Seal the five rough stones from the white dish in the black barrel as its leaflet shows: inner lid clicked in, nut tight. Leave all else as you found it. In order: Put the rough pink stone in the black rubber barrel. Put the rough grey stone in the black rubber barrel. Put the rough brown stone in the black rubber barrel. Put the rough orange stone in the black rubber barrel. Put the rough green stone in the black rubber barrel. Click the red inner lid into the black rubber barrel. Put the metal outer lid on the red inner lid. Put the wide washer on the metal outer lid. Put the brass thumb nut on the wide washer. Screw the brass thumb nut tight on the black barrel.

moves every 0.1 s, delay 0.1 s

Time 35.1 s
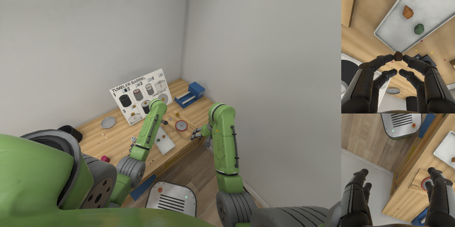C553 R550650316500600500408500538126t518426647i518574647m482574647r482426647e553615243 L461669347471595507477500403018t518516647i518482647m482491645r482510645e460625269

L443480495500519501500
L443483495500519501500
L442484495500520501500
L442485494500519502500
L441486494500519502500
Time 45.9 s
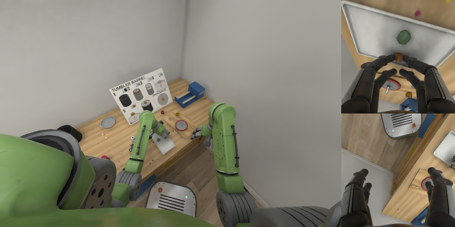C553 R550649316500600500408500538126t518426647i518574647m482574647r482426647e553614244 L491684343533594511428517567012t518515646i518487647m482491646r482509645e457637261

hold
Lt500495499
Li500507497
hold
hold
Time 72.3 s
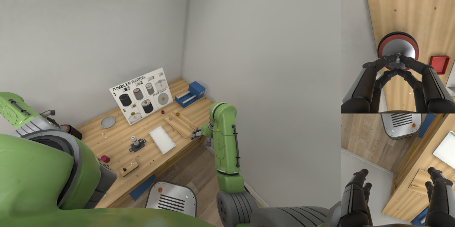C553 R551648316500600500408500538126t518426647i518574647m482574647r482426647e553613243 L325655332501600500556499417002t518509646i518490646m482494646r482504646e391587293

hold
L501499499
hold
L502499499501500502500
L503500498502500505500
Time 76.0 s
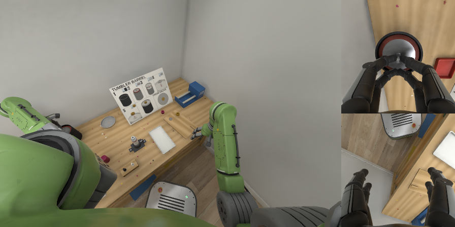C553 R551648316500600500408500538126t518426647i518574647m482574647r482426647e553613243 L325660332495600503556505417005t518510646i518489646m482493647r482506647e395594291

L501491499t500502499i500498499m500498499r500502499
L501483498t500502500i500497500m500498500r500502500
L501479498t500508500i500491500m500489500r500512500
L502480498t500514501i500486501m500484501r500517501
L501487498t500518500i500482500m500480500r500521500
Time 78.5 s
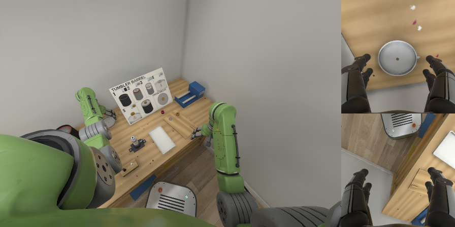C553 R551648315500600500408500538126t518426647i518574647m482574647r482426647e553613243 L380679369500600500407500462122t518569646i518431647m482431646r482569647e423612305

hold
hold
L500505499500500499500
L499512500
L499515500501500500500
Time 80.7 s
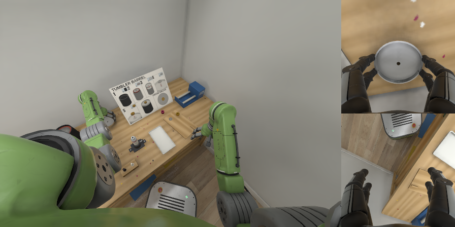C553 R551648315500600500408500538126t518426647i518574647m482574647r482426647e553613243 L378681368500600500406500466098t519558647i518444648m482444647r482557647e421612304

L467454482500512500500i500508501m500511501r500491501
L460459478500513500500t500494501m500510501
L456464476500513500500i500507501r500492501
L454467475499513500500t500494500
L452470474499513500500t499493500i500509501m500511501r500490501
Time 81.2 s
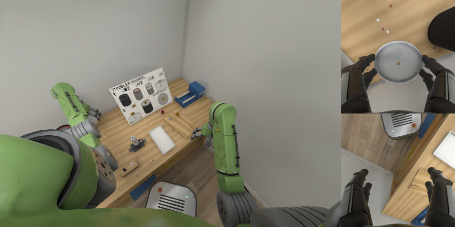C553 R551648315500600500408500538126t518426647i518574647m482574647r482426647e553613243 L358660358500600501401500488099t519558647i518443648m482444647r482558647e410602302

L452474474500513500500i500510501m500512501
L452480473500512501500r500489501
L455485474500511501500r500490501
L469495481500508501500
L483502489500505501500
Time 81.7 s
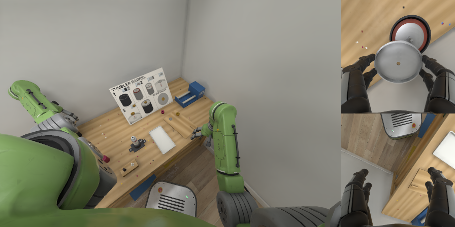C553 R551648315500600500408500538126t518426647i518574647m482574647r482426647e553613243 L333650345501600500401501511099t518558647i518443648m482444647r482557647e394589299

L494505495i500509501m500511501
L498501499500501501500
hold
hold
L501499498
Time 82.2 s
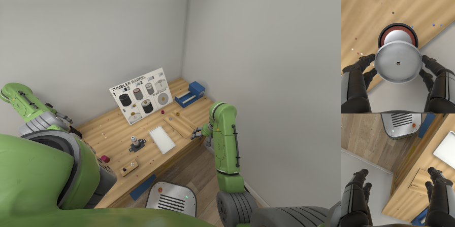C553 R551648315500600500408500538126t518426647i518574647m482574647r482426647e553613243 L330652343501600500401501514099t518558647i518443648m482444647r482557647e393588299

hold
hold
L501498495
L501499490
L500500482
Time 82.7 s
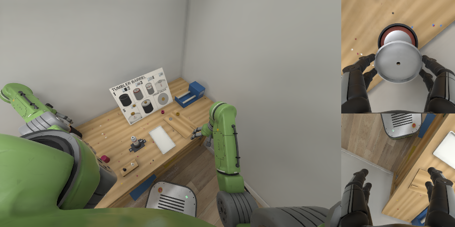C553 R551648315500600500408500538126t518426647i518574647m482574647r482426647e553613243 L330652342500600500401500514099t518558647i518443648m482444647r482557647e393590298

L499500478
L499500481
L501500487
L501501493
L501502497
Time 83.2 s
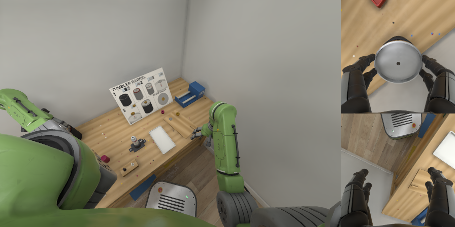C553 R551648316500600500408500538126t518426647i518574647m482574647r482426647e553613243 L329652334500600500401500514099t518558647i518443648m482444647r482557647e395595293

L501503499
L501503499
L501503499
L501502498
L501501498
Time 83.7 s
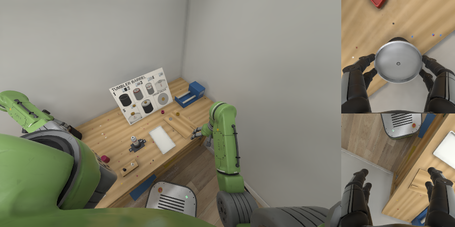C553 R551648316500600500408500538126t518426647i518574647m482574647r482426647e553613243 L329655334501600500401501514099t518558647i518443648m482444647r482557647e394595293

hold
hold
hold
L501503499
L501507499
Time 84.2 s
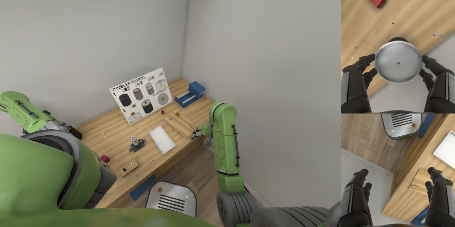C553 R551648316500600500408500538126t518426647i518574647m482574647r482426647e553613243 L329656334501600500401501514099t518558647i518443648m482444647r482557647e394596293

L501509499
L501509499t500495501i500506501m500508501r500493501
Lt500498500i500502500m500503500r500498500
Lt500501500i500499500m500499500r500501500
L501499498t500501500i500499500m500499500r500501500
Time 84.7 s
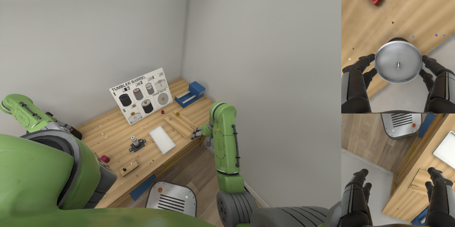C553 R551648316500600500408500538126t518426647i518574647m482574647r482426647e553613243 L329660334501600500401501514101t518559647i518442648m482442647r482559647e394597293

L501498499t500502500i500498500m500498500r500502500
L501498499t500502500i500498500m500498500r500502500
Lt500506500i500494500m500493500r500506500
Lt500509500i500490500m500490500r500509500
Lt500507500
Li500496499
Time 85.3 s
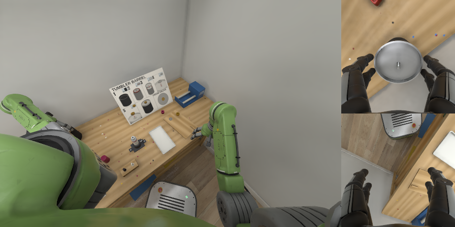C553 R551648316500600500408500538126t518426647i518574647m482574647r482426647e553613243 L329659334501600500401501514118t518568647i518433648m482434647r482567647e394597293

Lt500499500i500498499m500500499
L501492498t500488500i500504499m500507500r500494500
L501482498t500486500i500510500m500512500r500489500
L511476501501497500500i500511499m500512500r500490499
L526476505501494500500t500495500i500511500m500512500r500490499
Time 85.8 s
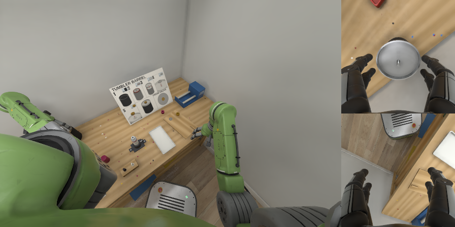C553 R551648316500600500408500538126t518426647i518574647m482574647r482426647e554613243 L330653335500600501401500513100t518556647i518440647m482442647r482559647e396596293

L543484509500490500500t500497500i500511500m500512500r500490500
L555493513500488499500t500497500i500512500m500512500r500488500
L561501515500487499500t500495500i500512500m500512500r500488500
L562505515501486499500t500493500i500512500m500512500r500488500
L562506515501486499500t500492500i500512500m500512500r500488500
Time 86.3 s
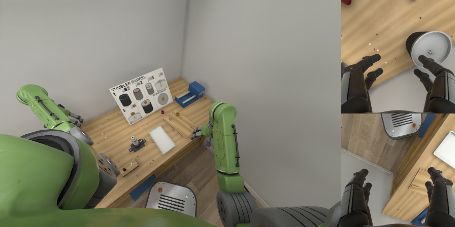C553 R551648316500600500408500538126t518426647i518574647m482574647r482426647e553613243 L358650342499600502400499491077t518550647i518457647m482459647r482543647e415605291

L562507515500486498500t500491500i500512500m500512500r500488500
L562508515500486498500t500491500i500512500m500512500r500488500
L562509515501486499500t500491500i500512500m500512500r500488500
L562509515501486499500t500488500i500512500m500510500r500488500
L562510515500486499500t500488500i500505500m500505500r500495500
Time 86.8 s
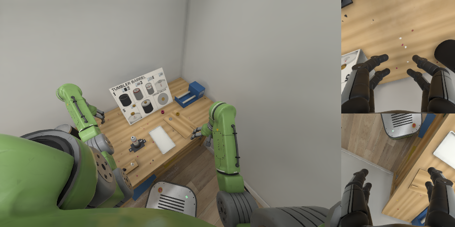C553 R551648316500600500408500538126t518426647i518574647m482574647r482426647e553613243 L390655351498600503406499465045t518535647i518474647m482477647r482526647e434609287

L561510515500486499500t500487500i500505500m500503500r500495500
L561511515501486499500t500498499i500503499m500503499r500497499
L562511515501486499500t500496499i500510498m500509498r500490498
L561511514501486499500t500496500i500502500m500501500r500498500
L561511514501486499500t500496500i500502500m500502500r500498500
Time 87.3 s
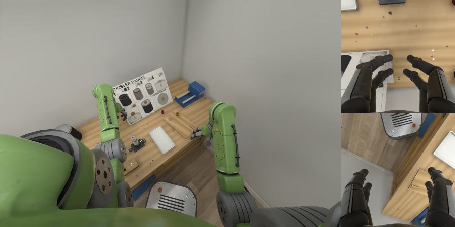C553 R550648316500600500408500538126t518426647i518574647m482574647r482426647e553613243 L422660359497600504418499442025t518524646i518483646m482484645r482517646e447611284

L561512515501486499500t500492498i500507498m500507498r500492498
L561512515501486500500t500499500i500499500m500498500r500501500
L560513515501486500500t500499501i500497501m500496501r500503501
L560513515501486499500
L560512515501486499500
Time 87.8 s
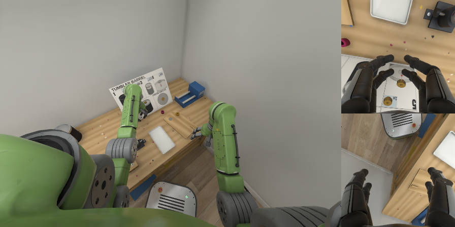C553 R550648316500600500408500538126t518426647i518574647m482574647r482426647e553613243 L454667368495600503436499423023t518520647i518481646m482481646r482518646e457610289

L560513514501486500500r500502500
L560514514501486500500i500499500r500501500
L559514515501487500500
L557513515501487500500
L549511512502489499500
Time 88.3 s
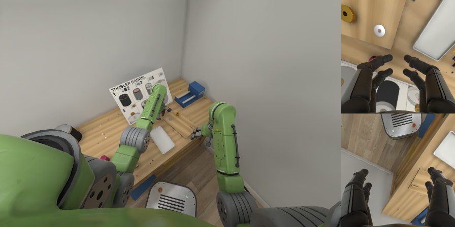C553 R550648315500600500408500538126t518426647i518574647m482574647r482426647e553613243 L486675376493600502458499409024t518520647i518480647m482480646r482520647e470607301

L536509508502492499500
L520505504501495499500
hold
hold
hold
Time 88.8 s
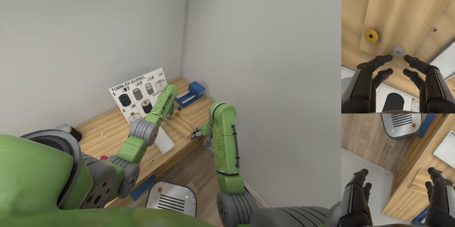C553 R550648315500600500408500538126t518426647i518574647m482574647r482426647e552613243 L496678379493600503466500406024t518520647i518480647m482480646r482520647e474606305

hold
L500500500
L499500500
L499500500
hold
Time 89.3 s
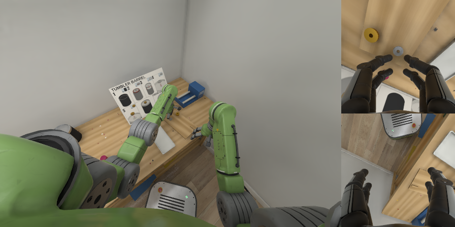C553 R550648315500600500408500538126t518426647i518574647m482574647r482426647e552613243 L496678379493600503466500406024t518520647i518480647m482480646r482520647e474606305

hold
L500500499
L501505499
L503511498
L503514498
L501513499t500496500i500503500m500503500r500497500
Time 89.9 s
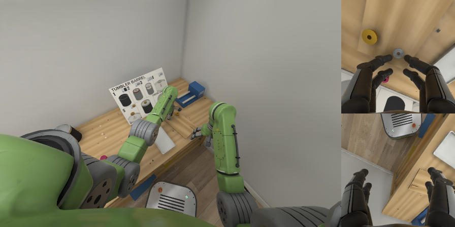C553 R550648315500600500408500538126t518426647i518574647m482574647r482426647e552613243 L497682379493600503466500406024t518520647i518480647m482480646r482520647e475607305

L499509499t500494500i500505500m500505500r500495500
L499504499t500494500
Lt500495500i500505500m500505500r500495500
L500502499t500497499i500503499m500502499r500497499
Lt500494498i500508498m500507498r500493498
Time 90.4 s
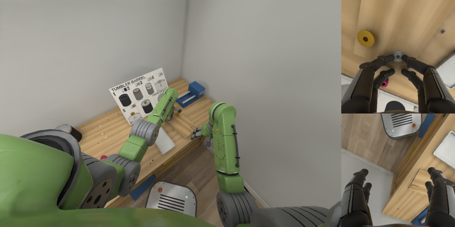C553 R550648316500600500408500538126t518426647i518574647m482574647r482426647e553613243 L497684379494600503466500406013t518513647i518485647m482486646r482514646e475608306

Lt500494498m500507498r500493498
hold
L499502498i500507498
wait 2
L499499498t500496498i500506498m500499500r500501500
L499495498
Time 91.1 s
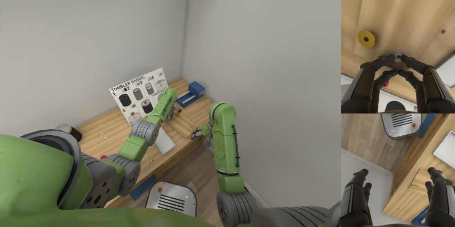C553 R550648316500600500408500538126t518426647i518574647m482574647r482426647e552613243 L497684379494600503466501406011t518512647i518485647m482493645r482508645e475608306

L499489499t500497499i500505498m500498500r500502500
L500484499i500506498m500499500r500501500
L500483498t500496499i500507498m500501500r500499500
L500484499e500497500
L500489499t500495498e501499501
